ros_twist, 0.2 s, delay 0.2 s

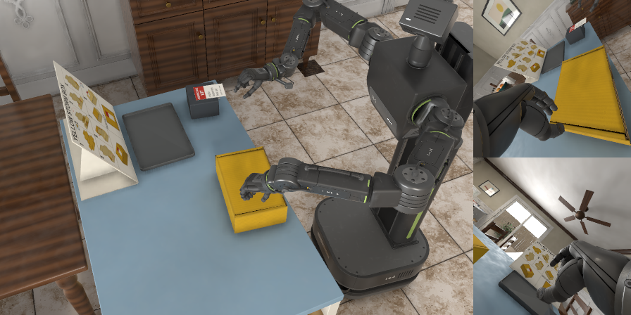R 549 -226 990, 75 18 -64, 62 16 77, 29, tips 13 10 105, 13 65 105, 5 37 62, -8 34 56, -18 33 50. L 614 215 978, 0 0 -100, -64 77 0, 24, tips 13 -21 105, 18 -57 105, 4 -57 106, -10 -58 102, -23 -60 92. Base. Camera 865 989 2046, -16 -65 -74, -97 25 -1

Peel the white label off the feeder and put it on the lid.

right_twist: {linear: {x: -0.008, y: -0.201, z: -0.063}, angular: {x: 0.07, y: -0.34, z: -0.15}}
right_gripper: {position: 0.007}
right_thumb: {thumb_x: 0.005, thumb_y: 0.051, thumb_z: -0.015}
right_index: {index_x: 0.010, index_y: -0.078, index_z: -0.020}
right_middle: {middle_x: 0.001, middle_y: 0.001, middle_z: -0.014}
right_ring: {ring_x: 0.000, ring_y: 0.001, ring_z: -0.007}
right_little: {little_x: -0.001, little_y: 0.000, little_z: -0.005}
left_twist: {linear: {x: 0.000, y: -0.002, z: 0.000}, angular: {x: 0.00, y: 0.00, z: 0.00}}
left_gripper: {position: 0.024}
left_thumb: {thumb_x: 0.000, thumb_y: 0.000, thumb_z: 0.000}
left_index: {index_x: 0.000, index_y: 0.000, index_z: 0.000}
left_middle: {middle_x: 0.000, middle_y: 0.000, middle_z: 0.000}
left_ring: {ring_x: 0.000, ring_y: 0.000, ring_z: 0.000}
left_little: {little_x: 0.000, little_y: 0.000, little_z: 0.000}
cmd_vel: {linear: {x: 0.000, y: 0.000}, angular: {z: 0.00}}
